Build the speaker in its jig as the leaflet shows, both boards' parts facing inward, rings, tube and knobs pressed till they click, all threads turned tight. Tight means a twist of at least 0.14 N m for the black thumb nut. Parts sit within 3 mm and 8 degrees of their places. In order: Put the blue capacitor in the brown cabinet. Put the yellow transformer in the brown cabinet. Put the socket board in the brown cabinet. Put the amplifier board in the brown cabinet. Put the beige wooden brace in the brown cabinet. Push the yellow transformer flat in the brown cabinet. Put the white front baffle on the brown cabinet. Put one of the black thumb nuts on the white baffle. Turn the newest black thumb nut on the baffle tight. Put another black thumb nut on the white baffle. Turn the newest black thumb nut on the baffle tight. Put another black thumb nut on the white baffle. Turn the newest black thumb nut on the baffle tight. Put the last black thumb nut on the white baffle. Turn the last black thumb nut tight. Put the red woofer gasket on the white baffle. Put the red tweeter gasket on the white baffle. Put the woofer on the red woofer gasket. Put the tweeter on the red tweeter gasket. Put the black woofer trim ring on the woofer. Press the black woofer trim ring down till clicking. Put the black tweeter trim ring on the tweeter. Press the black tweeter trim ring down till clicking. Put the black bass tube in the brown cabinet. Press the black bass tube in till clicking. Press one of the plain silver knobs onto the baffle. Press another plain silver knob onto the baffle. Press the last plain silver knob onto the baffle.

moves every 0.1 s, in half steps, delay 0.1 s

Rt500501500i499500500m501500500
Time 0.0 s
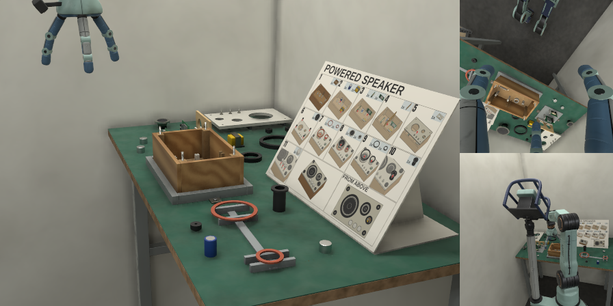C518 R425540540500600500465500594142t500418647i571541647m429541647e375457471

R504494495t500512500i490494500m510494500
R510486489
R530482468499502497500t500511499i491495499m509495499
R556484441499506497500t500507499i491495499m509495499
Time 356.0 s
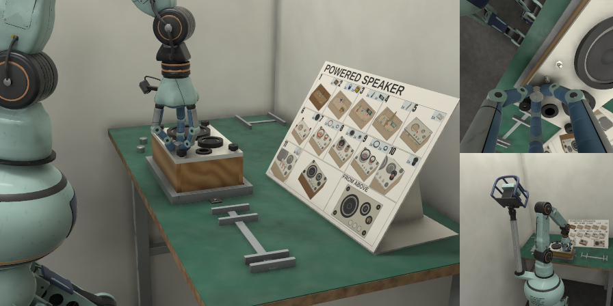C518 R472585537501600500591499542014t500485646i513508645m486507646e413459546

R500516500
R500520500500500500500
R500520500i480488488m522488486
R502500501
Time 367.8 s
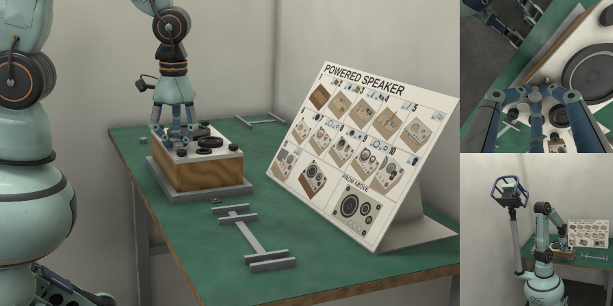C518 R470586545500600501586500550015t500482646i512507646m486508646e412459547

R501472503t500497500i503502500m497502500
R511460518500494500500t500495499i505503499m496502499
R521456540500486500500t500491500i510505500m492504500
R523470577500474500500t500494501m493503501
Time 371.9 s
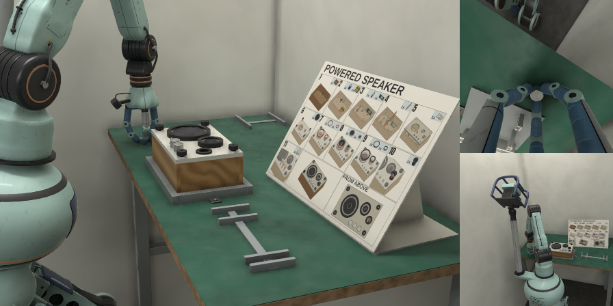C518 R440609625500600500466500594018t500485648i515509648m484509648e425473582

Rt500517489i479487485m522487485
R500492500t500519489i477487484m523487484
R500476500t500518490i478487485m522487485
R501448496500508500500t500517491
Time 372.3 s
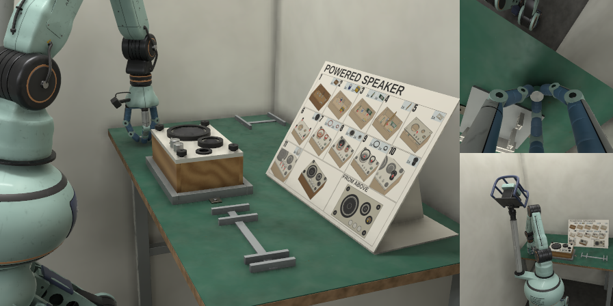C518 R440608625500600500466500594015t500486646i514508646m486509646e425472581

R504416489500518500500m521487486
R510398470500526500500
R520400444498530499500
R530416419498536499500
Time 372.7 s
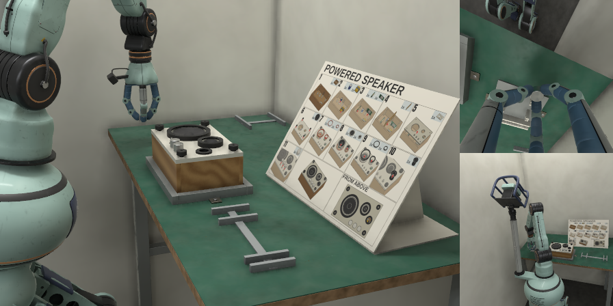C518 R443587619500600500483500599015t500486646i514508646m486508646e416462563

R537438400500540500500
R540460391499540502500
R543474386497542501500
R545484382496544499500
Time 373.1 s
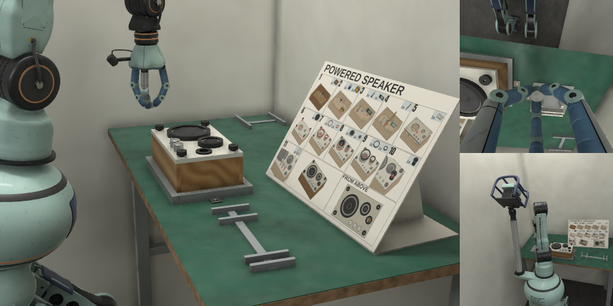C518 R450577599500600501510499600015t500486646i514508646m486508646e409458549

R545492380496542499500
R545496380498540499500
R546500378498538499500
R544506384496534499500
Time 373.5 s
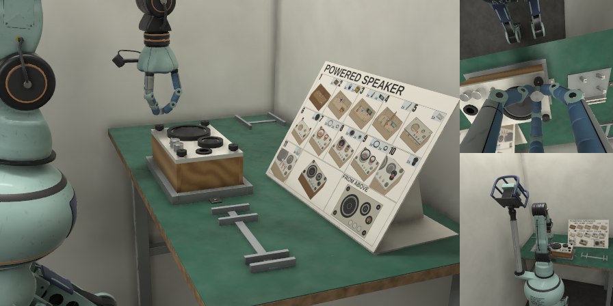C518 R460575570500600502543499590015t500486646i514508646m486508646e399457544

R540514395496528499500
R531518418496522499500
R518522451496514499500
R507518477
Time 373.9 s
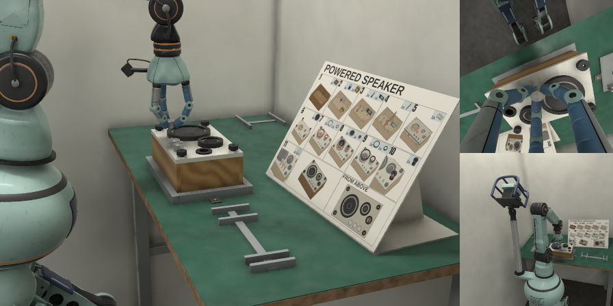C518 R467578553500600501557499582015t500486646i514508646m486508646e403457546

R503510490498502499500
hold
Rm522488486
hold
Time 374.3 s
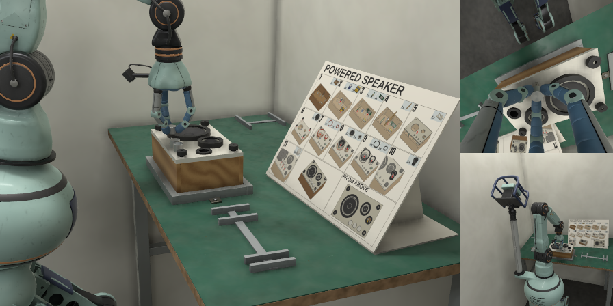C518 R467580551500600500558500582015t500486646i514508646m486508646e404457546

hold
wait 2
R500504500
R500508500498500499500
R498510499
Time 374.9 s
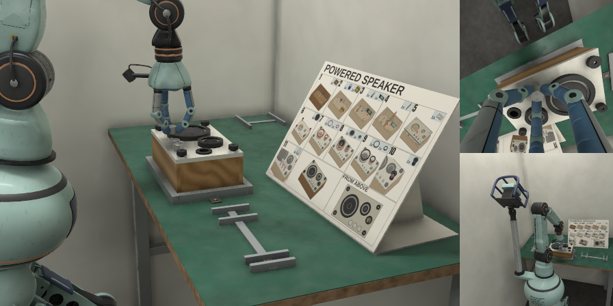C518 R467580551500600500558500582015t500486646i514508646m486509646e404457546

R498510499
R500512500
R500512500
R500510500
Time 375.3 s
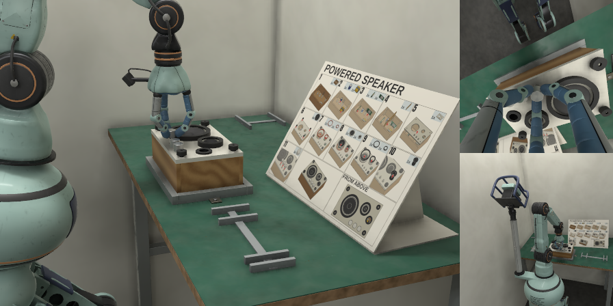C518 R467582551501600499558500582015t500486646i514508646m486509646e406458547

R500506500
R500504500
hold
hold
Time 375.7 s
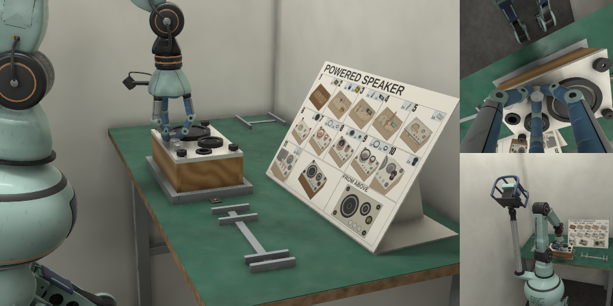C518 R467584551501600499558500582015t500486646i514508646m486509646e408458547

hold
R500504500
R500508500
R500510500
R498512499
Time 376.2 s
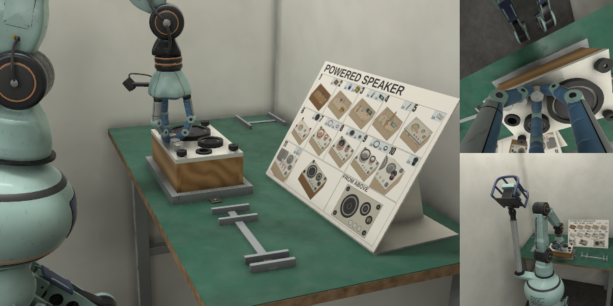C518 R467585551501600499558500582015t500486646i514508646m486509646e408458547

R498512499
R500516500
R500520500
R498520499
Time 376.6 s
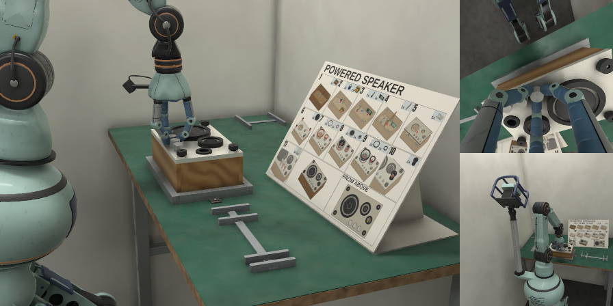C518 R467586551501600499558500582014t500486646i514508646m487508645e410458547

R500500500
hold
hold
hold
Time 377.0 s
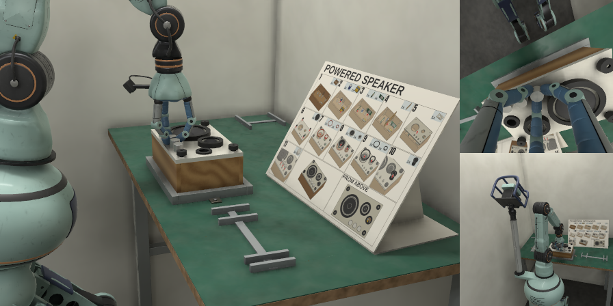C518 R467586551501600499558500582015t500486646i514508646m486508646e409458547

hold
hold
R500500500
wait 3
R500502500t500515492i481489488m518489489
R498500499t500506497i491495496m508495496
R498488499t500499500i501500500m499500500
R497466501t500497500i502501500m498501500
R496426501t500496500i504502500m497502500
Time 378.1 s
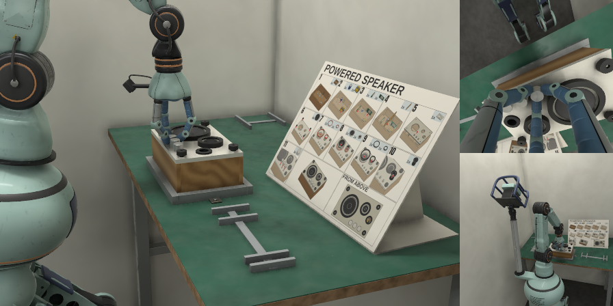C518 R467584551500600499558500582019t500484647i516509647m484509646e406458547

R490394499t500485500i512507500m488507500
R472394495t500474500i522513500m478513500
R458412495i518511500m481511500
R458450495i512507500
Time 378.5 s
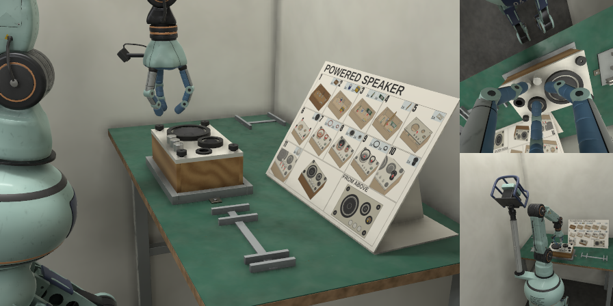C518 R464566551501600499558500582042t500471647i525514647m475515646e390456545

R468484494
R484500497
hold
hold
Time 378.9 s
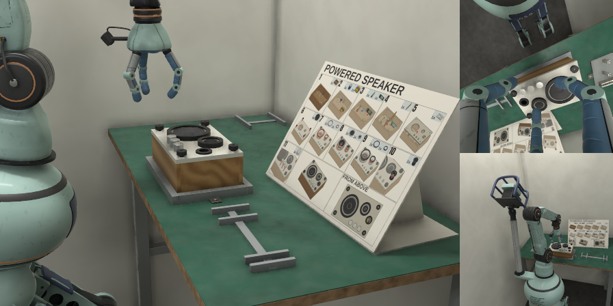C518 R457559550501600499558500582069t500457646i536521647m463522646e380457544

hold
hold
hold
hold
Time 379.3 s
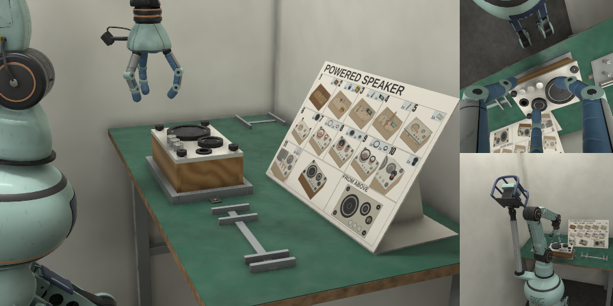C518 R457559550501600499558500582069t500457646i537521647m463522646e380457544

hold
hold
hold
hold
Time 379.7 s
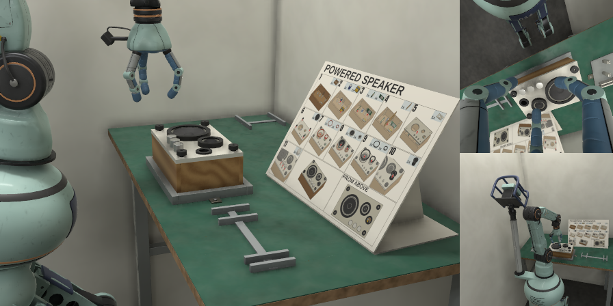C518 R457559550501600499558500582069t500457646i537521647m463522646e380457544

done
